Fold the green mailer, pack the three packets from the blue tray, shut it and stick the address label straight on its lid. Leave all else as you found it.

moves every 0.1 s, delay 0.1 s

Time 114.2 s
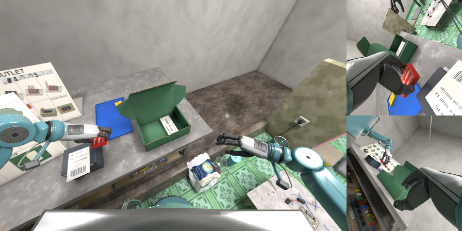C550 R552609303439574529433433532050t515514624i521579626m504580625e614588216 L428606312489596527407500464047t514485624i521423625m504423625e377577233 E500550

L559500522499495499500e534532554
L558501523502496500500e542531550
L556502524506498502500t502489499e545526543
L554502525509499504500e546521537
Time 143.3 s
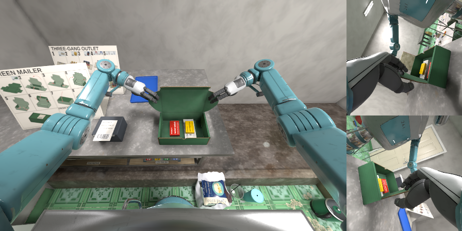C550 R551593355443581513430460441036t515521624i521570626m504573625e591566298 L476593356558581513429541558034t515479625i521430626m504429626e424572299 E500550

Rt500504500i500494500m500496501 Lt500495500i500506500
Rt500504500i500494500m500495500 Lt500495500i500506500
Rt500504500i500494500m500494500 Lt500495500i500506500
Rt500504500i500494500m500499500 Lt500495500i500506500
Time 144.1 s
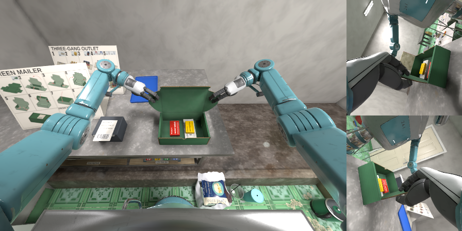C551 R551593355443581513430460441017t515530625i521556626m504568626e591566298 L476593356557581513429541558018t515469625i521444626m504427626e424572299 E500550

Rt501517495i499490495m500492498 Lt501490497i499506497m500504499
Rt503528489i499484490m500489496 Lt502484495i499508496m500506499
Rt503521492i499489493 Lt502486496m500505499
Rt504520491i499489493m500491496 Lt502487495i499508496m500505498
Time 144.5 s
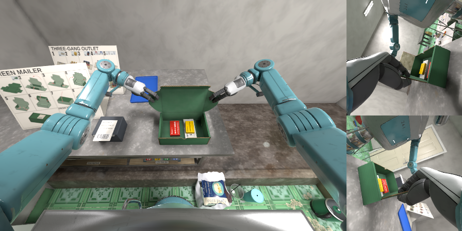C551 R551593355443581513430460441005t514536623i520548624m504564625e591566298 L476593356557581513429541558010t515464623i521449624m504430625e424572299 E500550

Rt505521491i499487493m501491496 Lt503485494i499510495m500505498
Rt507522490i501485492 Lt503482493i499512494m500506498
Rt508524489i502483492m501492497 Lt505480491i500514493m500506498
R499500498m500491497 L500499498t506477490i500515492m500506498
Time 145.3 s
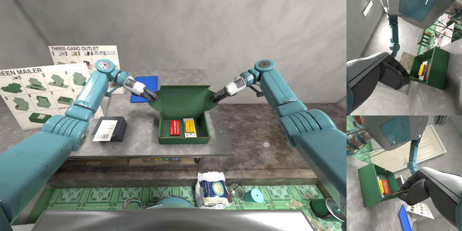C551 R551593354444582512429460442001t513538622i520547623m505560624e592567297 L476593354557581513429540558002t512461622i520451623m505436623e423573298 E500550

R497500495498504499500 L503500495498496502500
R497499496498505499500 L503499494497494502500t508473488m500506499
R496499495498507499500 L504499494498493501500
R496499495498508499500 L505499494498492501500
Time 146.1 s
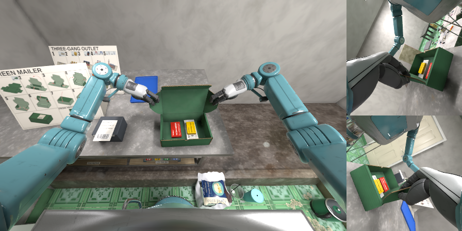C550 R549593351449584516420460455000t515538622i520549624m505558623e599573289 L478593350551584517420540544001t513460623i521452624m505437624e419581292 E500550

Ri498481490m500495498 Lt509473487i498518491m499505498
R498500499500502500500 L502500499500498500500
R495500496498507499500 L505500496498493501500
R492501493497513498500 L508501493497486502500
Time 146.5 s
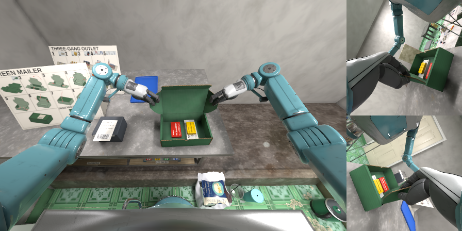C551 R549593350449584517420460456000t515539622i521548624m504558623e599574288 L478593350551584517419540543001t513460623i521452624m504437624e418581291 E500550

R490501492497517498500 L511500492497483502500
R488501491497518499500 L513500492497482501500
R487501492498518500500 L515501493498482500500t509473487i498519489m500502499
R486502493499519500500i497480489m500497499 L515501493499481500500
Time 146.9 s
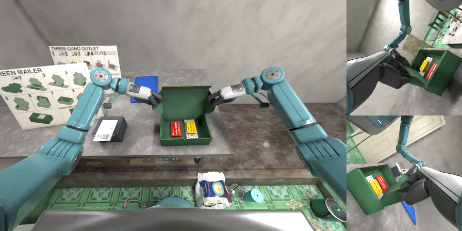C550 R546593348456587524411461476000t516539622i522549625m504556623e605579280 L481593348544587524411539523000t514460623i521451624m504439623e416587285 E500550

R485502494501520500500 L515502494501480500500
R485502495502520501500 L515502495502480499500i498522488
R486503495504519502500i498478488m499500500 L514503496504481499500t508476488i498522488m501503499
R487504494507516503500 L513504495507483498500
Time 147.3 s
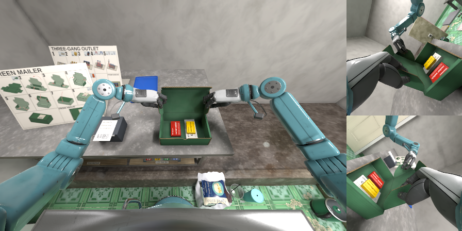C550 R541593346465587536408462502000t516539622i521550625m504555622e609583271 L486593346535586536408539497000t515459623i521449625m504440622e415594277 E500550

R491506491510509504500e507510475 L509506491511490497500
R495508488513502504500t505525489i498479489m501497499 L505508487514498497500
R497510487515499504500 L502510486515501497500
R497511487516498504500 L501511486515502497500
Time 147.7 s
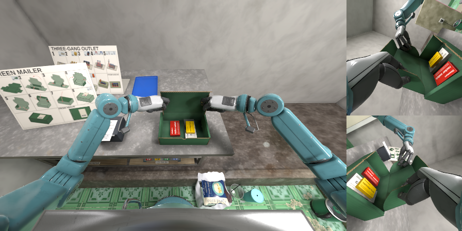C550 R538595343469579553410458511000t516538623i520549625m504555622e613586261 L489595343530579553410543488000t515460623i521450625m505442622e415600267 E500550

R497512487516497504500 L502512487516503497500
R497513488516497504500 L502513488516503497500
R497515489515496504500 L502514489515503497500
R497515490515496504500 L503514489515504497500
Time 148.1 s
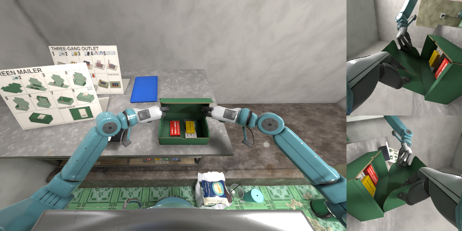C550 R538598338466564569411454499000t515537623i521549624m505554622e614590248 L489598338534564569411546500000t515461623i521450625m505442622e411604254 E500550

R497516491515496504500t508527488m500498498 L503515490516504497500
R497516491516496503500 L504516490516504496500
R497517492516496503500 L504516491515505497500e484492493
R497517493515496503500 L503517493514504498500e499501488
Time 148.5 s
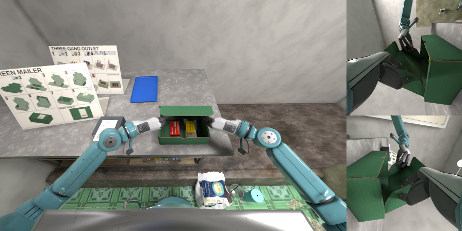C550 R539603334462546580413453486000t513537623i521549624m505554622e608597237 L489603334538545581413547514000t514462623i521451624m505442622e405602246 E500550

R497517494515495503500 L503518494515504498500e521514479
R498516495514494502500 L503516494514505499500e532519476
R500510497508493498500t511528487i497481490 L501510496508508502500e515508492
R502503498501491493500 L498503498501510506500e490494512
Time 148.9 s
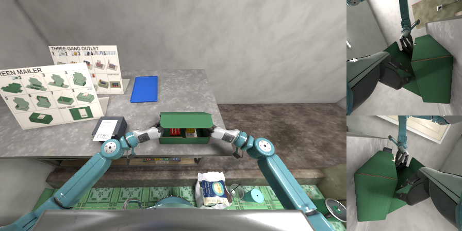C550 R539609332458527587415456473000t512537623i521548624m505554622e596604230 L488609332540527587414544526000t513462623i521451624m505442622e409605238 E500550

R504499500497490491500 L497499500497510509500
R505498501495490492500 L497498500496510509500
R503498501496493495500t512528487 L498499500496507505500i498520489
L499500499
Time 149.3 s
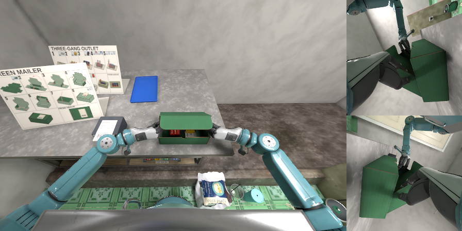C550 R541609332453533582413465465000t512537623i522548624m505555622e602601234 L487609332545532583413535534000t513461623i521450624m505442622e402601244 E500550

hold
Rt513527487i497481490m500496498
Rt510520492i498486493m500497499 Lt510477490i498520490m500499500
Rt503507498i499495498m500499500 Lt509482493i498517492m500497501
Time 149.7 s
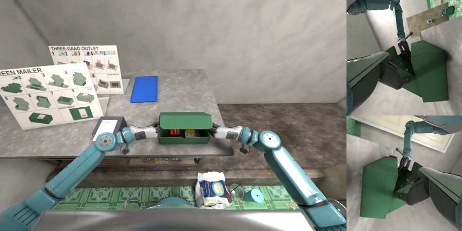C550 R541609332453534581413466464000t513537623i522549624m505555622e604600236 L487608332546534582412534534000t514461622i522450624m505442622e401600245 E500550

Rt500499500i501500500m500501500 Lt509485495i498515493
Rt500499500i502501500m500502500 Lt509487496i499514494m500497502
Rt501498500i501501500m500502500 Lt509488496i499513494m500497501
Rt501498500i500501499m500503500 Lt508489497
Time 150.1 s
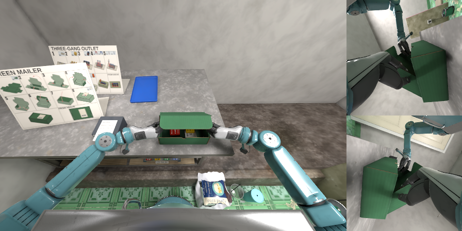C550 R541609332452535581413466463003t512536623i522551625m504556622e604600236 L487608332546534582412534535002t514462623i522450625m505439623e401600245 E500550

Rt501494500i500507500m500506501 L500501500499503500500t508490497i499512495
Rt502488501i500517500m500513502
Rt502490501i500519499 Lm500499500
Rt502494501i499518499m500507502 Lt507491497
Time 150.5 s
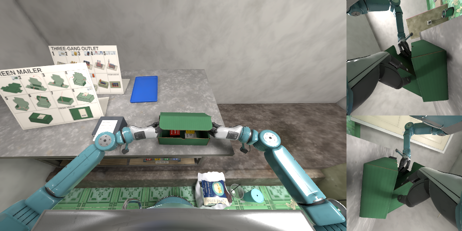C550 R541609332452535580414466463015t513530623i522559625m504562623e604600236 L486608332547534582413534536003t515462623i523450625m505437623e401600246 E500550

Ri499506500 Lt506491498
Ri499499501
R500500499
R500500497
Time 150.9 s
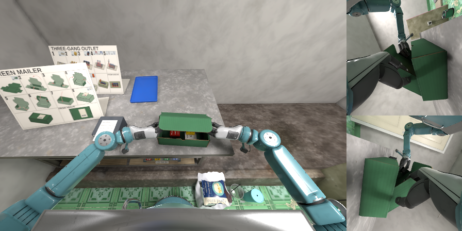C550 R541609332451535580414466463032t515524624i521573625m504569625e604600236 L487608332547534581413534536004t515462623i523450625m505436623e401600246 E500550

R500499493i500498500
R500499485
R500498476
R500497468
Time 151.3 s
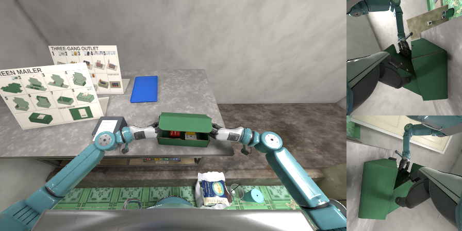C551 R541608328451535580414466462030t515524624i521569625m504569625e605599233 L487608332547534581413534536003t515462624i523450625m505436623e401600246 E500550

R500496465e507490467
R500497476
R500499491
hold
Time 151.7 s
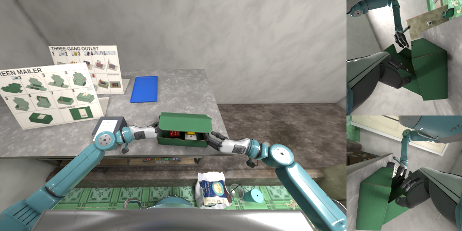C550 R541607316452535580414466463030t515524624i521569625m504569625e607596222 L487608332547534581413534536003t515462624i523450625m505436623e401600246 E500550

hold
R520498497t500497500i500504500m500504500
R539494497t500491500i500509500m500509500
R540487510495503502500t500486500i500515500m500514500
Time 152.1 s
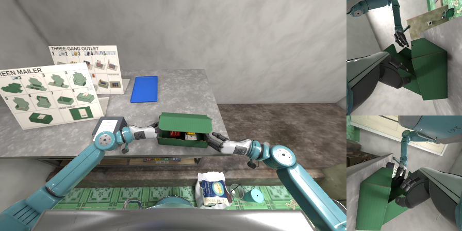C550 R544607315451535580414466463031t515524624i521570625m504570625e608595220 L487608332548535581413534536003t515461624i523450625m505436623e401600246 E500550

R529480525489507504500t500483500i500517500m500517500e519487517 Lt506492497i497511495
R515479527482512507500m500512500e522483518
R504482520477516509500
R499484514474518509500
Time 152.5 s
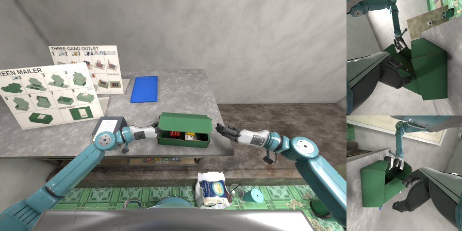C551 R556601321455542579413459472061t515509624i521586625m504585625e615589224 L487609332548535581413534536003t515461623i522449625m505436623e401600246 E500550

R497485512475517509500 L500501500
R498490509482512507500
R498494506489508505500
R499496504492505504500e514474513
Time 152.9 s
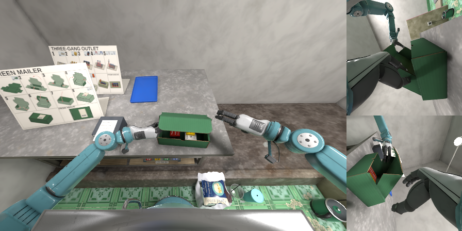C550 R556595327467565569418445513069t515505624i521589625m504589625e627575231 L487609332548535581413534536004t515462623i522450625m505436623e401600246 E500550

R499496504493505503500e513473514
R499496504493505502500e511472515
R497496504493504502500e510468519
R498496504493504503500e510462522
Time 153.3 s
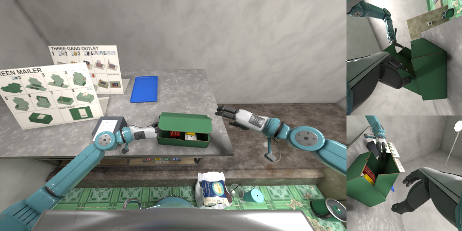C550 R556594329470571564422443525070t515505624i521589625m504589625e632563237 L487608332548535581413534536004t515462623i522450625m505436623e401600246 E500550

R497496502493504503500e505478513
R498495502492505503500e498508499
R499496504490507503500e493528494
R501496506490509503500e492528496
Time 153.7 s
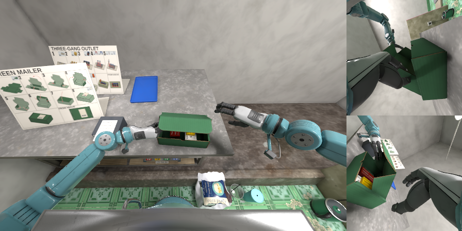C550 R555592330470576558425443535070t515505624i521589625m504589625e634556242 L487609332548535581413534536004t515462623i522450625m505436623e401600246 E500550

R499495505491508503500e492522500
R498495505491507503500e492521502
R494493506486510503500e486529511
R490490508479516504500
